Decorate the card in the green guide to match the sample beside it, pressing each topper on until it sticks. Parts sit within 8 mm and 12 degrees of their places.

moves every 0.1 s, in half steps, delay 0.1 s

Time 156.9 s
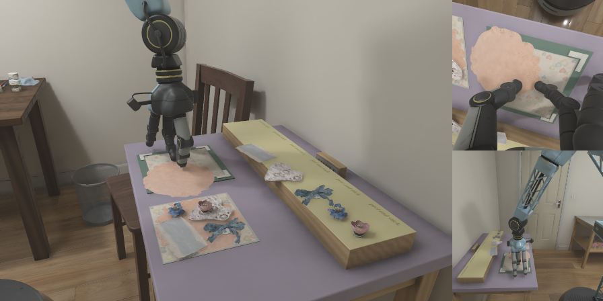C524 R473582432507599488450514585024t500477676i530623659m500524679r470625657e406417452

R502500510m500499500
R502500512
R502500512m500499499
R503500514m500498499e494506513
R502500512e494504511
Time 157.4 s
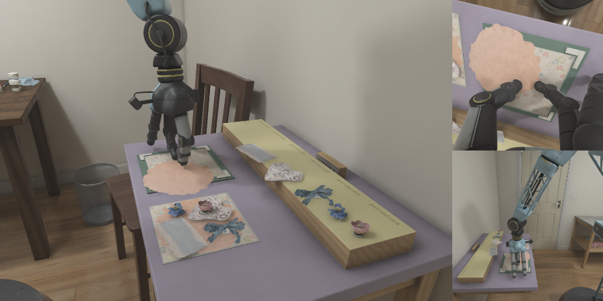C524 R473582434507599488450514585023t500477676i530623659m500523679r470625657e405417454

Rm500498500e497502505
Rm500498500
Rm500498500
hold
hold
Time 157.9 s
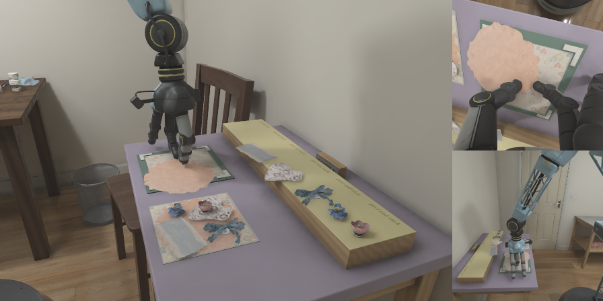C524 R474583436507599488450514585020t500477676i530623659m500520678r470625657e405418454

hold
R507500507502500502500
R517500515
R524500518502500502500
R529498521
R529498521m500501500
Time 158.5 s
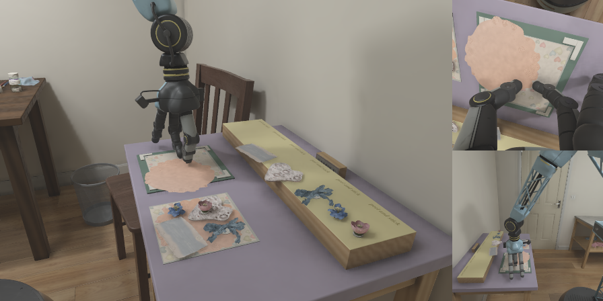C524 R477583439506599490450512586019t500477676i530623659m500520678r470625657e407420455

R527500523e501516518
R521502526
R516500528
R510498529
R503498526
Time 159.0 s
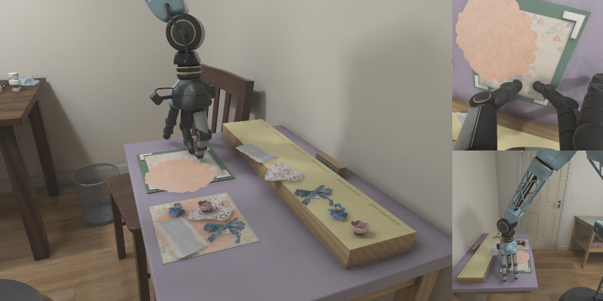C524 R483582445506599490450512586020t500477676i530623659m500521678r470625657e406423459

R500500518
hold
hold
hold
hold
